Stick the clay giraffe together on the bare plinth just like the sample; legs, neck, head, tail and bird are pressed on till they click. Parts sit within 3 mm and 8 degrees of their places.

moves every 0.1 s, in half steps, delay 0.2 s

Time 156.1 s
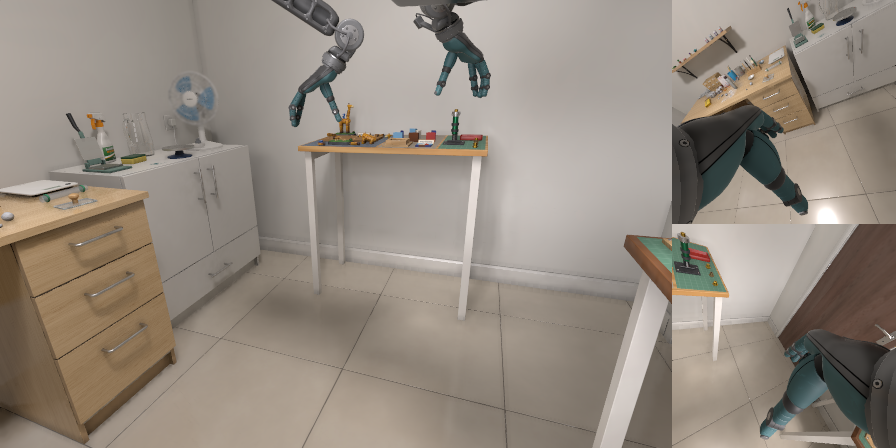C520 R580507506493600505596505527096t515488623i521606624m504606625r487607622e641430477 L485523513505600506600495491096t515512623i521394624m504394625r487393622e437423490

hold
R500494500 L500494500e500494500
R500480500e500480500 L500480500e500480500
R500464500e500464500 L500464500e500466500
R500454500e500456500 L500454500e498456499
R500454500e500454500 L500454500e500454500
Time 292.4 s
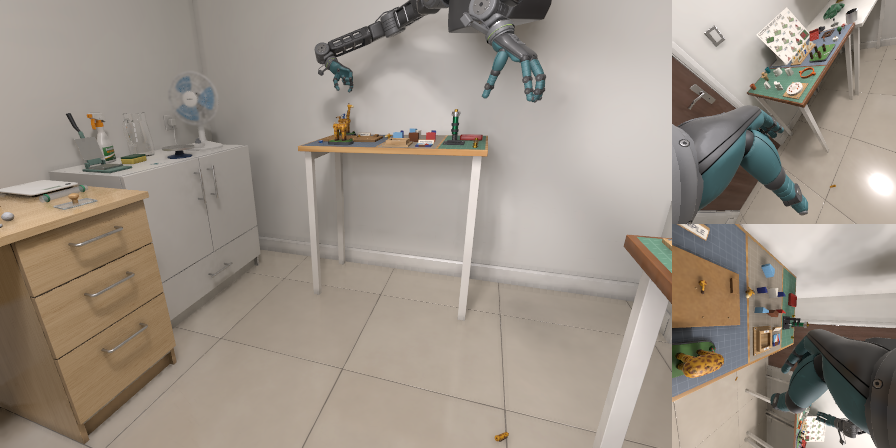C520 R509502696497568427598517511022t515521624i515572625m506544574r490540566e569434732 L602511483492600501442495581096t515512623i521394624m504394625r487393622e651410461

hold
B501501498
B503504494
B507508487
B511513481
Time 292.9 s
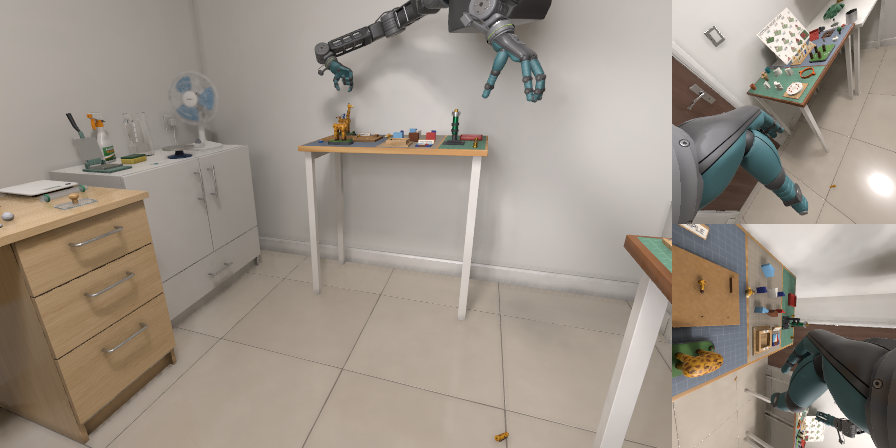C520 R509503696497568427598517511021t515522624i515572625m506544574r490540566e569434731 L602511483492600501442495581096t515512623i521394624m504394625r487393622e650410461

B514517475
B517521470
B519525464
B522530459
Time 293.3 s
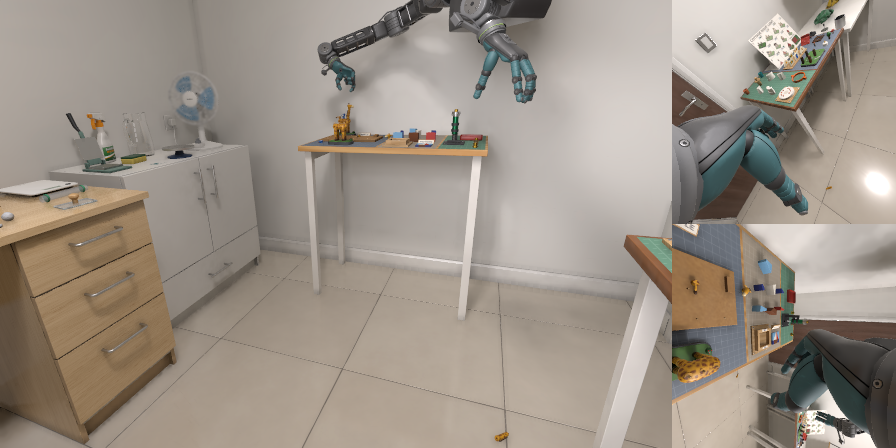C520 R512503696493568427598517506021t515522624i515571625m506544574r490540566e573434729 L594511479492600501446495584096t515512623i521394624m504394625r487393622e640410454

B524534454
B526540450
B527545446
B527550442
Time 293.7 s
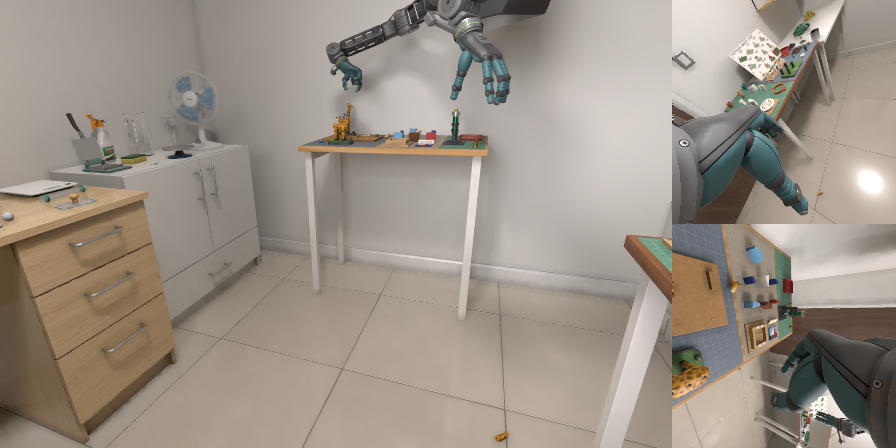C520 R519503695484568429598517494021t515522624i515571625m506544574r490540566e584434720 L574511470492600502457495590096t515512623i521394624m504394625r487393622e617410439

B526554439
B526558436
B524563433
B521567431
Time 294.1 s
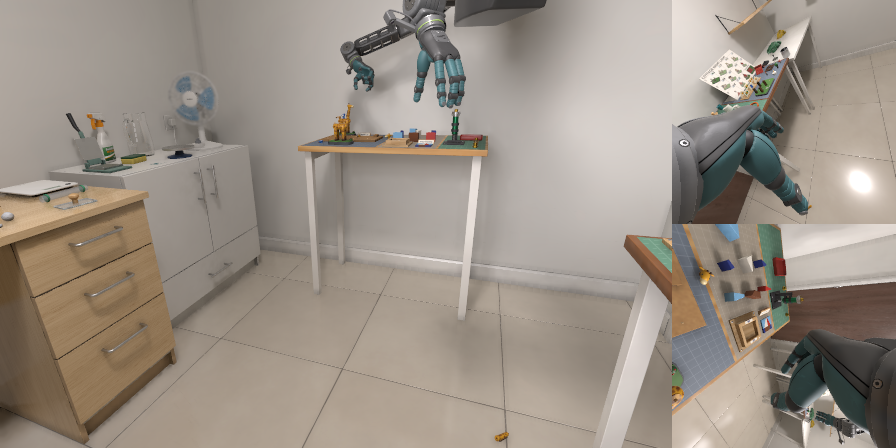C520 R531503689472568433596517477021t515522624i515571625m506544574r490540566e600434702 L546511457493600503473495596096t515512623i521394624m504394625r487393622e584410420

B519569430
B516571429
B511573429
B507573429
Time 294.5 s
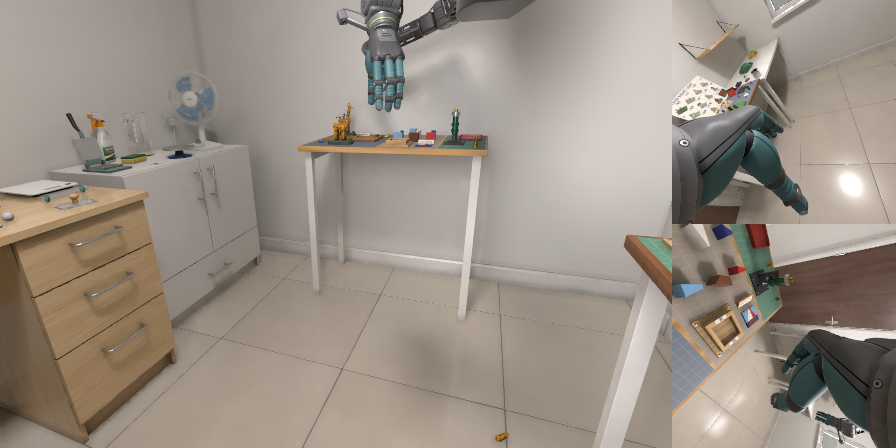C520 R549503676458568440589517457021t515522624i515571625m506544574r490540566e618434674 L516511446494600504494495600096t515512623i521394624m504394625r487393622e544410401

B504572430
B500570431
B496568433
B493564436
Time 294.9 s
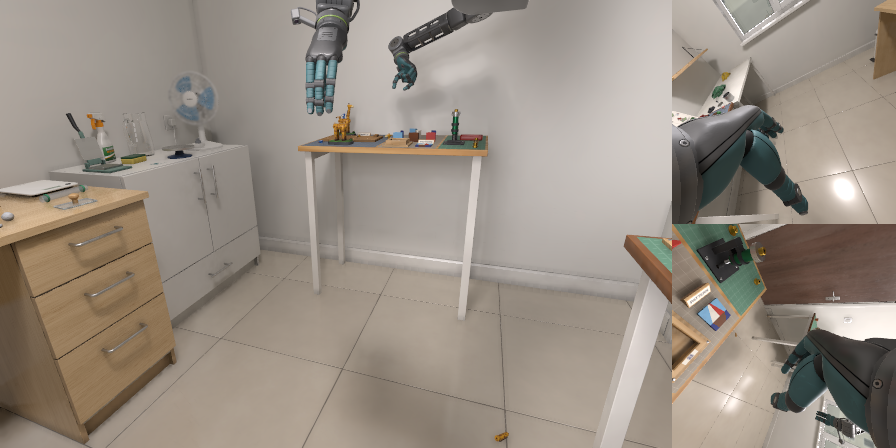C520 R569503655446568450578517439021t515522624i515571625m506544574r490540566e637434638 L487510437495600506515495599096t515512623i521394624m504394625r487393622e506410387

B490560438
B488556441
B487551445
B486545449
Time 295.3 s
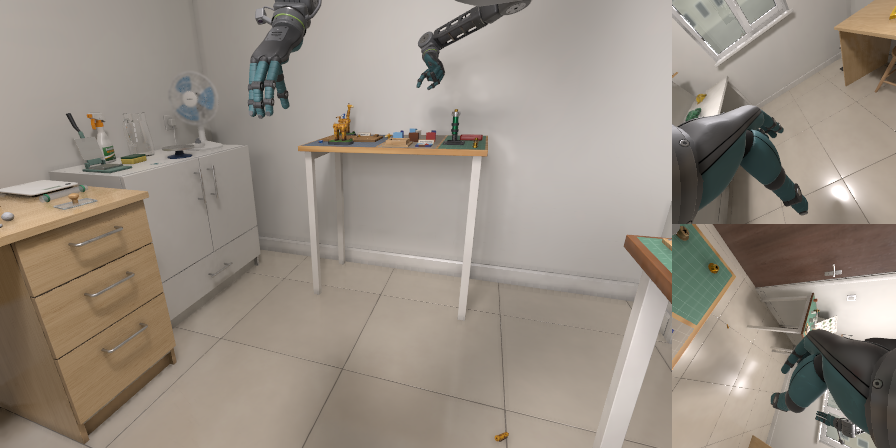C520 R589503630438568462564517425021t515522624i515571625m506544574r490540566e652434600 L466510432496600507534495594096t515512623i521394624m504394625r487393622e475410380

B485540453
B486535458
B487530464
B488525469
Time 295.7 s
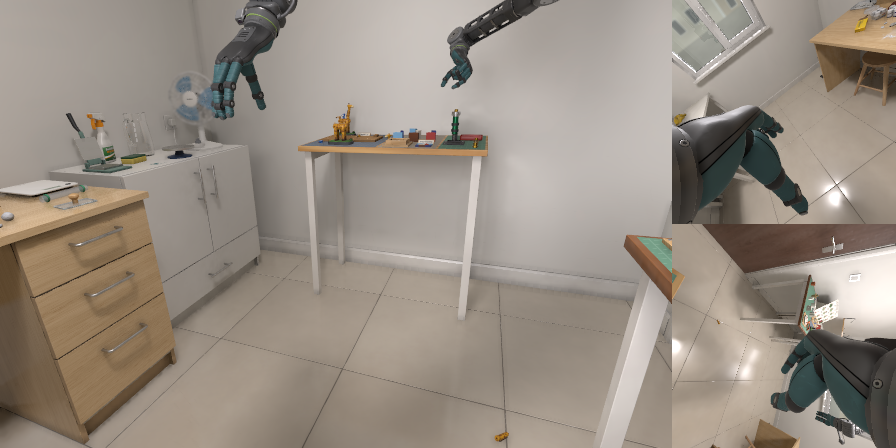C520 R605503607432568472552517416021t515522624i515571625m506544574r490540566e663434568 L453510431497600507549495587096t515512623i521394624m504394625r487393622e453410378

B490520474
B492515480
B494510486
B497506492
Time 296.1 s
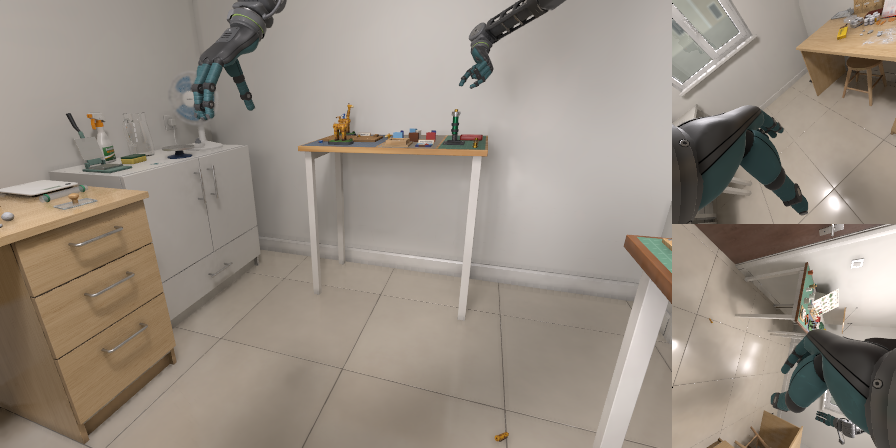C520 R615503591430568479543517411021t515522624i515571625m506544574r490540566e669434547 L447510431498600507557495582096t515512623i521394624m504394625r487393622e442410379

hold
hold
hold
hold
